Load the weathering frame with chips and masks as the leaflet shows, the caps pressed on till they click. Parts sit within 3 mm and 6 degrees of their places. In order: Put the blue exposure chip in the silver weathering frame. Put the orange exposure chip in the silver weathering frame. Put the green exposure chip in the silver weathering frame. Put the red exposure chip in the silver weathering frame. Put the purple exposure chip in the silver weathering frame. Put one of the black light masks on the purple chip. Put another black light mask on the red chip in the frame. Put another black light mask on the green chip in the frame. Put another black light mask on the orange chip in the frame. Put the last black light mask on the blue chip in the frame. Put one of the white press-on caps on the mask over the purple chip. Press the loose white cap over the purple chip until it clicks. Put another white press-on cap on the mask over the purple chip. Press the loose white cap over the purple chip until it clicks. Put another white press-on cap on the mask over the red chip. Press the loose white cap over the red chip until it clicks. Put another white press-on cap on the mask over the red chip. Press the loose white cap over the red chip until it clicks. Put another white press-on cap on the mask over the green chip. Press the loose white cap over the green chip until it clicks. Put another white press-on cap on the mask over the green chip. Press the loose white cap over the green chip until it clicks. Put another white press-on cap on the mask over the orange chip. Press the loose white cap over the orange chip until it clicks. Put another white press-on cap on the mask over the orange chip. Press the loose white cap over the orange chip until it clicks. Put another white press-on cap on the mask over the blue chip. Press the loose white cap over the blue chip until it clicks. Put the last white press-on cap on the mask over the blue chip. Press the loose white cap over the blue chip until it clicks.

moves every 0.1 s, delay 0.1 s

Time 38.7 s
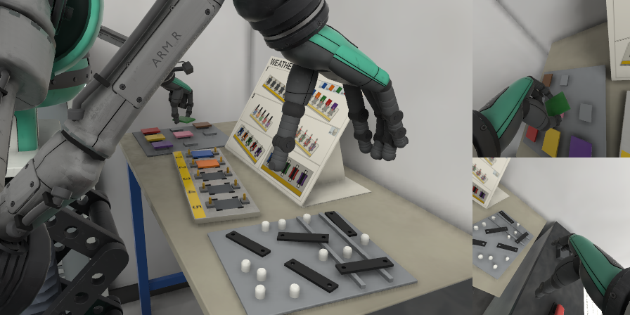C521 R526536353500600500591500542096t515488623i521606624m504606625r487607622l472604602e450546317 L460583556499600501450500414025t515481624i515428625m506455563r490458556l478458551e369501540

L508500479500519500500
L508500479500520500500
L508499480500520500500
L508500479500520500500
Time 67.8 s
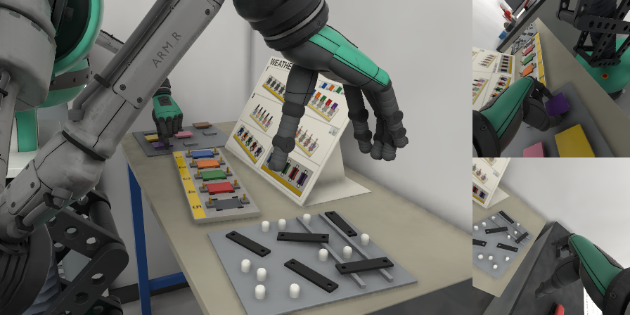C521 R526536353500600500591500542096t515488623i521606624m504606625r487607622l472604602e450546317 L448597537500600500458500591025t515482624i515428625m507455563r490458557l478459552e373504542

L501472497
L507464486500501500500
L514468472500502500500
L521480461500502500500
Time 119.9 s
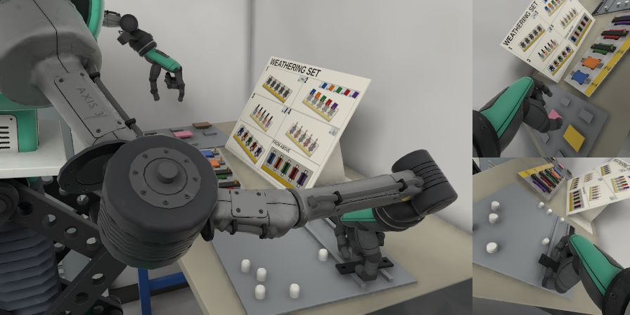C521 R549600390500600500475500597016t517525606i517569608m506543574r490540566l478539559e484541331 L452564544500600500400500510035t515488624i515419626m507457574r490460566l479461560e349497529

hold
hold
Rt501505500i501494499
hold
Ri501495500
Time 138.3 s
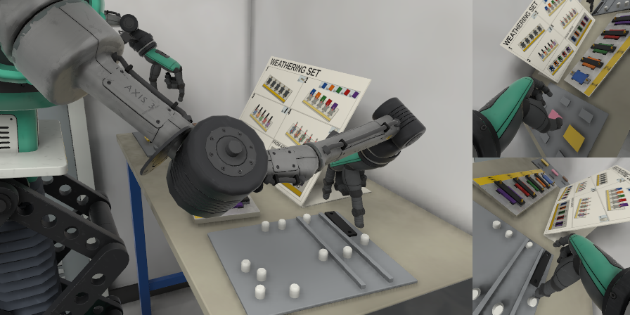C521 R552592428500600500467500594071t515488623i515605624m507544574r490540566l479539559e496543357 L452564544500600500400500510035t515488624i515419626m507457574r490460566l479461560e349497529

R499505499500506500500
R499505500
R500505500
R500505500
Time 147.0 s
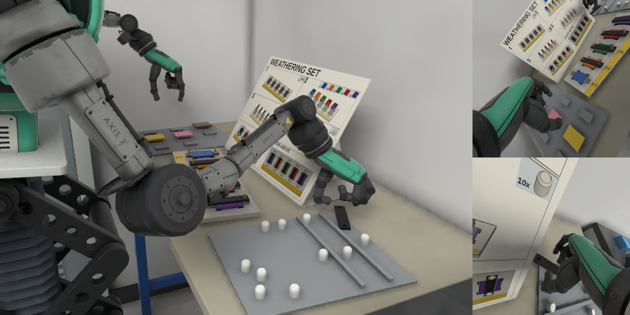C521 R555598437500600500599500490022t517521607i517572607m506544574r490540566l479539560e477562372 L452564544500600500400500510035t515488624i515419626m507457574r490460566l479461560e349497529

R501513499t500501500i500495500
R500507500i500495501
Rt500502500i500495500
Rt499503500i500495500
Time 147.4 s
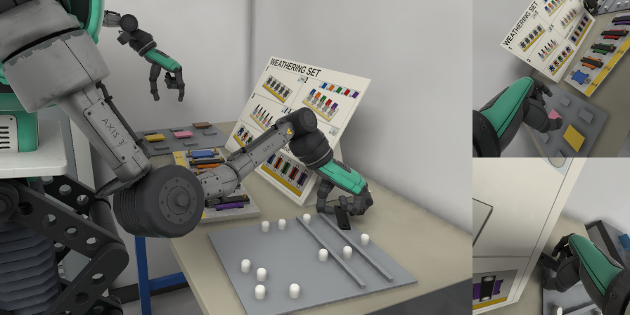C521 R555602437500600500599500490016t518524606i517566608m506544574r490540566l479539560e476562373 L452564544500600500400500510035t515488624i515419626m507457574r490460566l479461560e348497529

Rt500504500i501495500
R500501499500500500500t500505500i501495500
Rt499505500i500495500
R501501499t499502500i500499500
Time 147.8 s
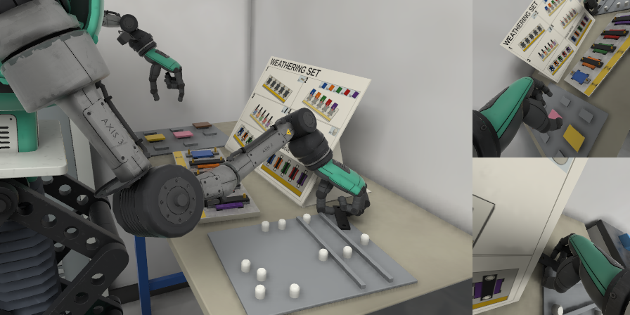C521 R555602437500600500599500489010t518527607i518561608m506544574r490540566l479539560e476562373 L452564544500600500400500510035t515488624i515419626m507457574r490460566l479461560e348497529

Rt499502499i500497498r500500499l500500499
Rt499504498i501495497m500500497r500500497l500500497
Rt499505498i501494497l501500497
Rm500500497r500500497
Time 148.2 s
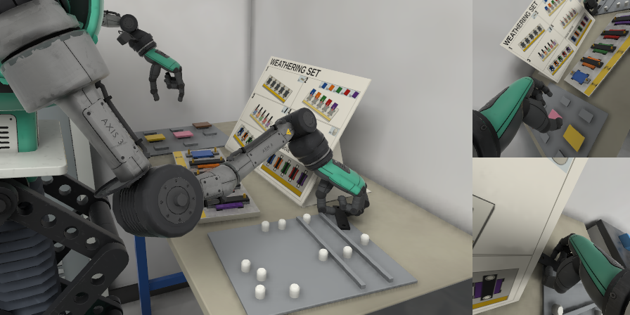C521 R555602437500600500599500490009t518528607i518561608m506544572r490540564l479540558e476562373 L452564544500600500400500510035t515488624i515419626m507457574r490460566l479461560e349497529

Ri501494497m500500497r500500497l501501498
Rm500500497l500500498
R501493499m500500497r500500497l500500498e504497497
R501480499500499500500m500500497r500500497l500500498
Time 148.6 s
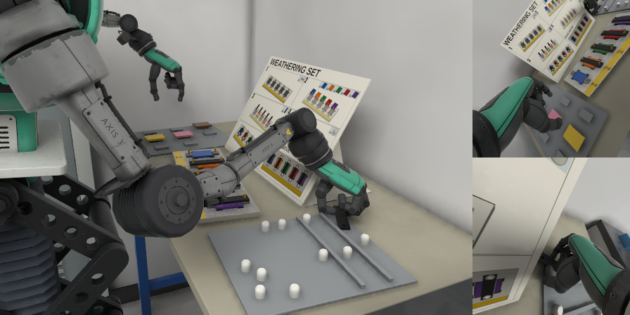C521 R555601436500600500599500489009t518529607i518562609m507544568r490540561l479540555e476562372 L452564544500600500400500510035t515488624i515419626m507457574r490460566l479461560e349496529

R494468501500495500500
R480464502500489500500t499501498i501495497m500500497r500501498l500501498
R468471503500484500500m500501498
R461484503500481500500r499501499
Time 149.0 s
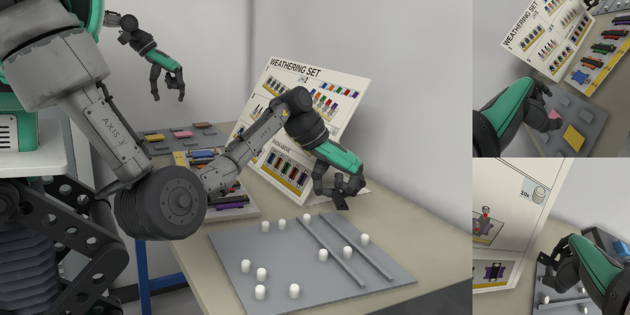C521 R550590437501600500600499499009t518529607i518562608m507544565r490541558l479541553e477561370 L452564544500600500400500510035t515488624i515419626m507457574r490460566l479461560e349496529

R457495503500480501500t499502498i501494497r499501499
R455500503500480501500t499503498m500500499l500501499
R455500504500480501500i501493497r500501499
R455500504500480501500r500501499e488500474
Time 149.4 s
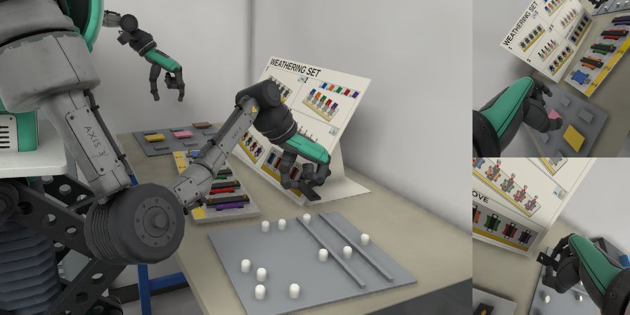C521 R530587438500600500596500530009t518529607i518561608m507545564r490542557l478542552e469564357 L452564543500600500400500510035t515488624i515419626m507457574r490460566l479461560e349496529

R455500504500480501500i501494497r500501499l500500499
R455501504500480500500
R455500505500480500500
R456500508500480501500
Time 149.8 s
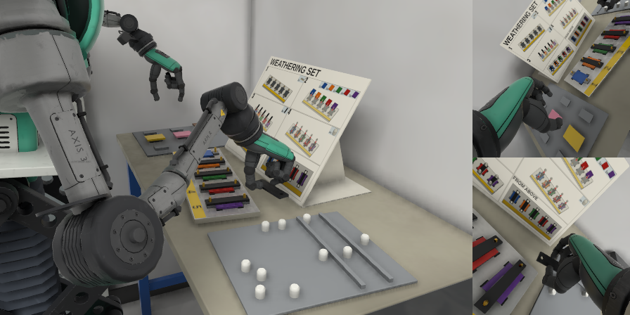C521 R515587439501600500586499552009t518529607i518562608m507545563r490543556l478542551e466563350 L452564544500600500400500510035t515488624i515419626m507457574r490460566l479461560e349496529

R460500515500480501500
R466500525500481501500
R473500534500481501500t500502498m500501499
R480500539500480501500i501495497
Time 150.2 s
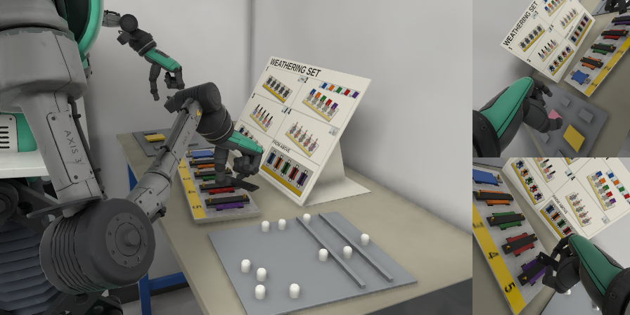C521 R498587448500600500566500575009t518529607i518562608m507545563r490543556l478542551e465563350 L452564543500600500400500510035t515488624i515419626m507457574r490460566l479461560e349496529

R484500541500480500500i501494497
R485499542501481500500t499503498i501493497
R485499543501481501500
R485499543501480501500
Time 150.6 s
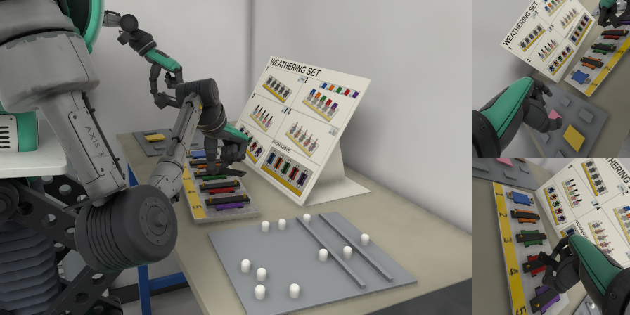C521 R492587463500600500546500589010t519529607i518562608m507546562r490543556l478542551e469564359 L452564544500600500400500510035t515488624i515419626m507457574r490460566l479461560e349496529

R485499543501480500500
R485499542501481500500
R485499542500481500500
R485499542500480501500
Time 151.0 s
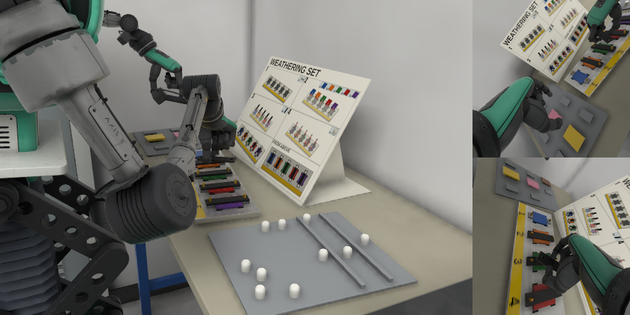C521 R484587482500600499516501599009t518529607i518562609m507546562r490543556l478542551e475562377 L452564544500600500400500510035t515488624i515419626m507457574r490460566l479461560e349496529

R485499543501480501500
R485500543501481501500
R484499543501481500500e507483540
R483499545501481500500e513474541
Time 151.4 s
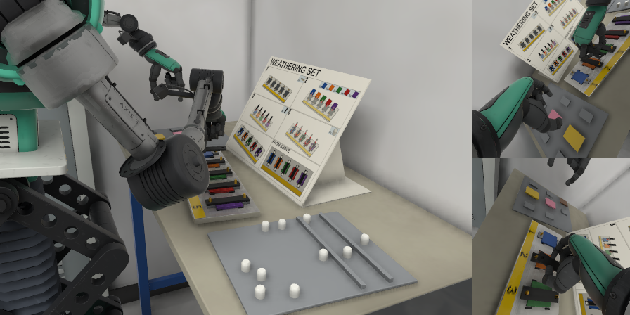C521 R478588499500600499488501599009t518529607i518562609m507546562r490543556l478542551e478557394 L452564544500600500400500510035t515488624i515419626m507457574r490460566l479461560e349496529

R484501544501484500500e515469540
R487505541501491500500e511469537
R490509531e504478528
R495511518e501488515
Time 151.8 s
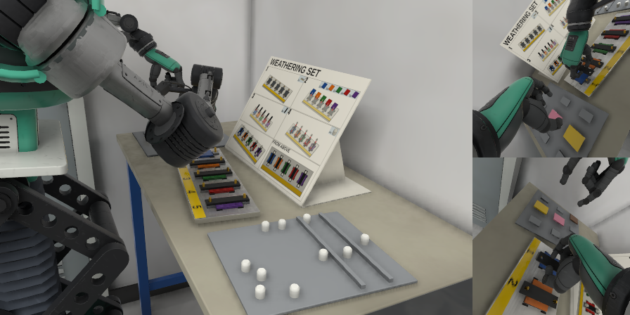C521 R472589514501600499473501596009t518529607i518562609m507546562r490543556l478542551e481547406 L452564544500600500400500510035t515488624i515419626m507457574r490460566l479461560e349496529

R498510506e502495505
R500506502e504496500
Rt499501498i501495497
R501501500t499499499i501496498m500499502r500500501l501499501
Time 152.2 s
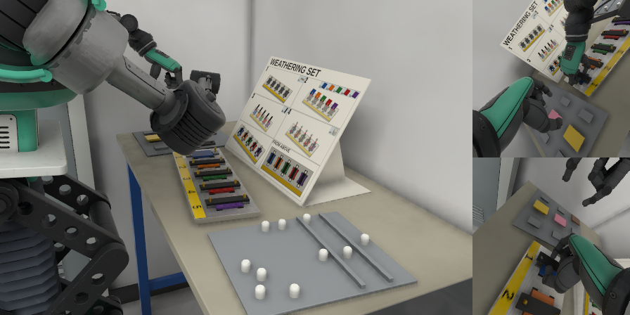C521 R471593517500600500474500596009t518529607i518562609m507546562r490543556l478542551e482543410 L452564543500600500400500510035t515488624i515419626m507457574r490460566l479461560e349496529

Rm500499503r500499502l501499502
R500500500t499500499m500499504r500499503
Rl501500502
hold
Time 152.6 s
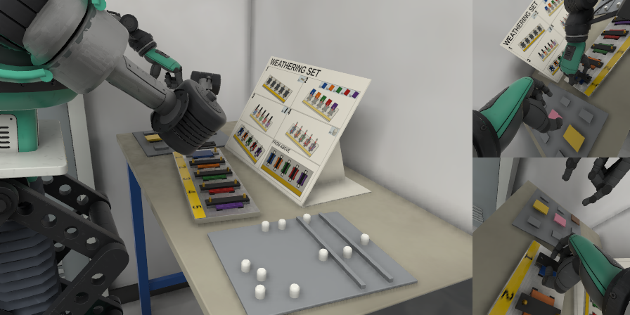C521 R471593517500600500474500596010t518527607i518561608m507544566r490542559l479541553e482543410 L452564544500600500400500510035t515488624i515419626m507457574r490460566l479461560e349496529

hold
R501500500
R503501500e504496501
R505501501e506493501
R506501501e506493501
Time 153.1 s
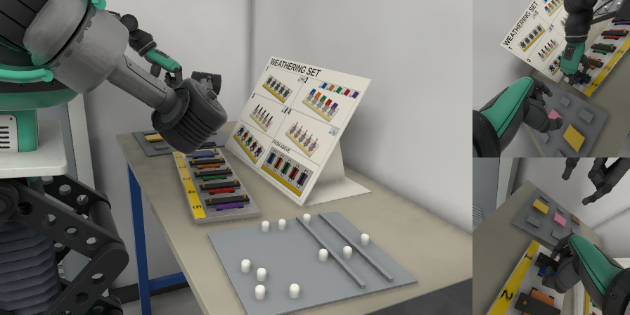C521 R472593517500600500474500596010t518527607i518561608m507544567r490542559l479541554e483543410 L452564544500600500400500510035t515488624i515419626m507457574r490460566l479461560e349496529

R504502501e504495501
R502504500e503496500
R501505500e503496500
R500505500e503496500
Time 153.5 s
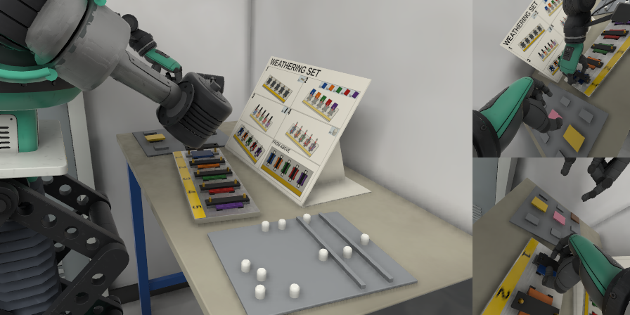C521 R473595517500600500474500596010t518527607i518561608m507544567r490542559l479541554e485540411 L452564544500600500400500510035t515488624i515419626m507457574r490460566l479461560e349497529

R500504500e503496500
R500505500e503496500
R500505499e503496500
R500505499e502497500
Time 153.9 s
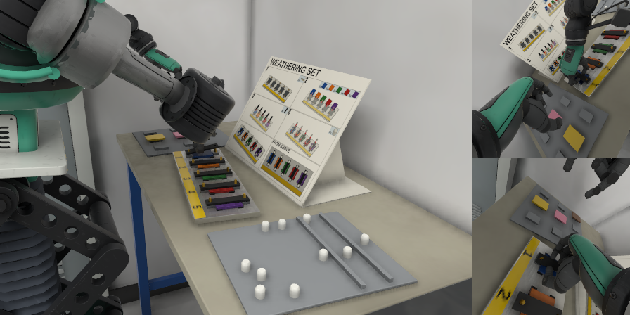C521 R473597517500600500474500596010t518527606i518561608m507544567r490542559l479541554e486539411 L452564544500600500400500510035t515488624i515419626m507457574r490460566l479461560e348496529

R500504500t500502500m500500501r500500501l500499501e501497500
R500504500
R500498501m500499500r500500499l500500499
Rt500501499r500500499l500500499
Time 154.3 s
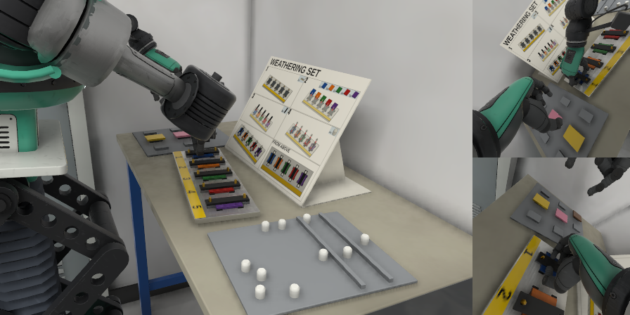C521 R474598517500600500474500597009t518528607i518561608m507544568r490542560l479540555e487537412 L452564544500600500400500510035t515488624i515419626m507457574r490460566l479461560e349496529

hold
Rr500500501l500500501
hold
hold
Rt500501499i500498499
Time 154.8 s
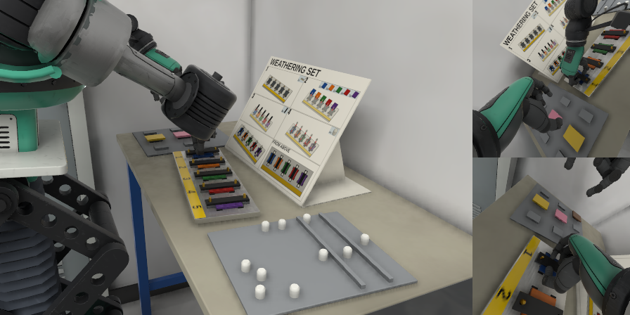C521 R474597517500600500474500596009t518528607i518561608m507543567r490541560l478540555e487537412 L452564544500600500400500510035t515488624i515419626m507457574r490460566l479461560e349496529

Rt500501500i500499500
Rt500499500i500501500
R500499500t500498500i500502500
Rt500497500i500503500
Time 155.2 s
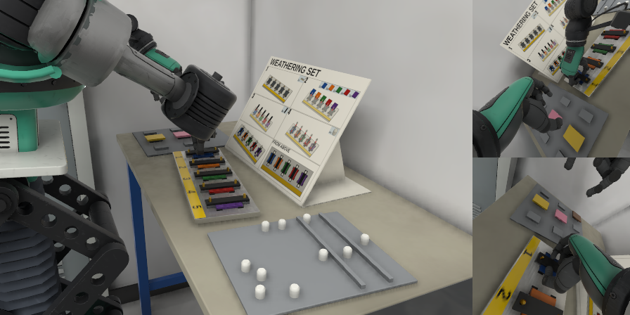C521 R474597517500600500474500596010t518527607i518561608m507543567r490541560l478540555e487537412 L452564544500600500400500510035t515488624i515419626m507457574r490460566l479461560e349496529

R500499499t499495500i499508500m500500502r500499502l500500501
Rt499498500i499506500m500500505r500500502l500500502
Rt499501499m500500505r500500502
R500500500m500500504r500500502l500500502e502497500
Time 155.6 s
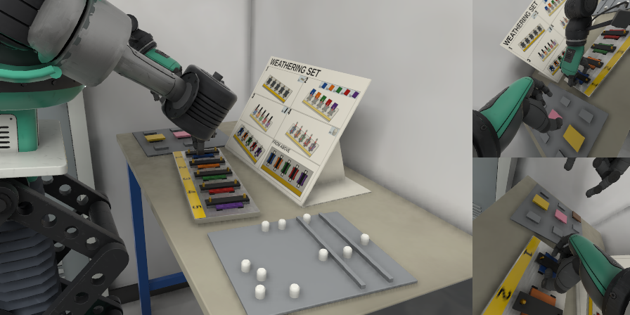C521 R473597517500600500474500596017t517523607i517568608m507543570r490541562l478540556e487537412 L452564544500600500400500510035t515488624i515419626m507457574r490460566l479461560e348496529

Rm500500503r500500502e504495501
R500499500r500500502l500500502
R500498500r500500502l501500501
R500496500
